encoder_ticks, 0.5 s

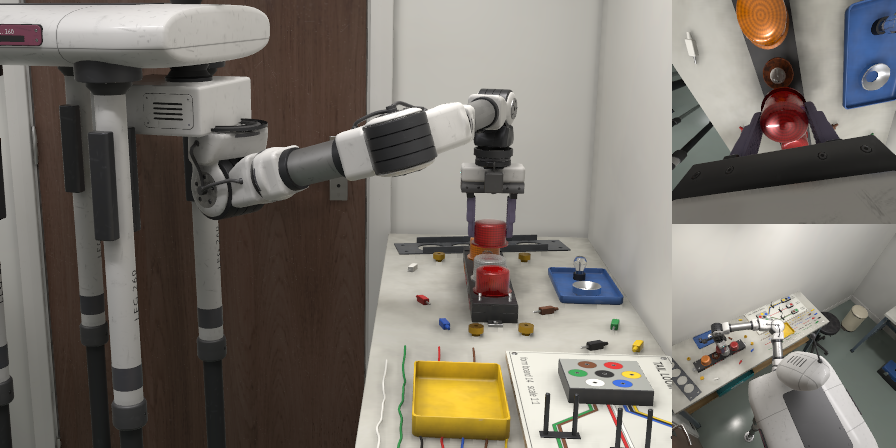R joints 25 106 -84 106 -73 91 -21, 647 238 974, 0 -1 -100, 97 23 0, 57. Torso joints 598. Base. Camera 906 -1405 1389, -31 92 -24, 95 32 0
2329,3259,1088,3260,1220,3086,1813,57,598,0,0,2048

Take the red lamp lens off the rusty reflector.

2331,3268,1102,3334,1234,3073,1886,53,598,0,0,2048
